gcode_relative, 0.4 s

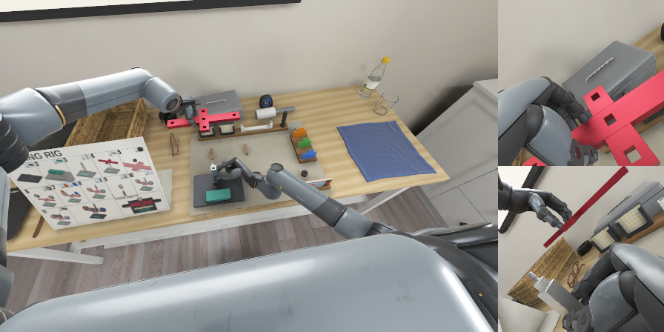R 489 44 90, 2 99 -14, 100 -2 2, 13, tips 18 21 124, 24 50 125, 6 50 124, -14 43 57. L 695 113 179, 0 -10 -99, -100 2 -1, 29, tips 17 -23 124, 25 -69 124, 6 -68 124, -14 -43 56. Base. Head -10 58. Camera 114 -13 705, 52 -9 -85, -17 -98 0

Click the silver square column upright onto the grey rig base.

T1 G91 G1 X0.0 Y1.2 Z6.7 A0.0 B0.0 C0.0 S0.2
T2 G91 G1 X-0.1 Y0.8 Z-0.2 A0.0 B0.0 C0.0 S14.3
